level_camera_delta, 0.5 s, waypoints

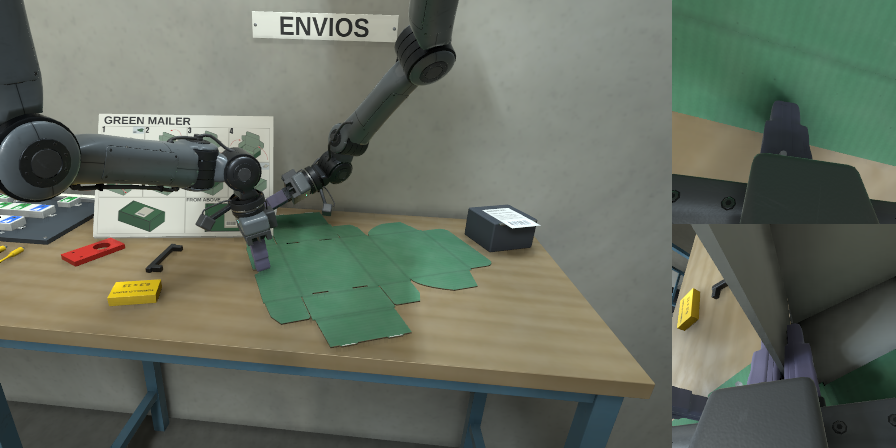R -167 370 978, -83 45 -33, -8 49 87, 7. L -140 418 784, 16 98 9, 40 2 -91, 0. Base. Camera 435, 1 38 92, 100 -3 0

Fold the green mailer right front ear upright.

R500499487499506502493 L503482497497505500501 B500500500
